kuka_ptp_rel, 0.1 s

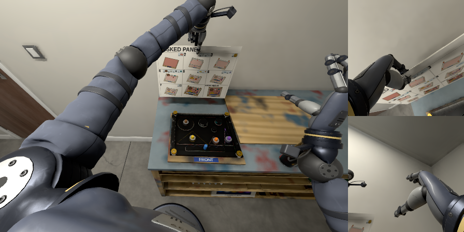R joints 20 40 -26 127 107 28 -53, 540 -152 1308, 87 49 9, 6 -27 96, 96, tips 15 -12 123, 21 104 125, 4 107 126, -13 107 122, -27 101 104. L joints 93 17 -63 49 43 -86 46, 763 217 1238, 4 2 -100, -92 -39 -5, 0, tips 15 -36 124, 24 -50 125, 6 -49 123, -10 -43 56, -22 -41 51. Torso joints 789. Base. Head 26 49. Camera 121 34 1497, 59 29 -75, 44 -90 0

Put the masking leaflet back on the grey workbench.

R: PTP_REL {A1 1.30, A2 2.61, A3 -0.39, A4 -0.29, A5 -2.79, A6 -6.79, A7 2.99}
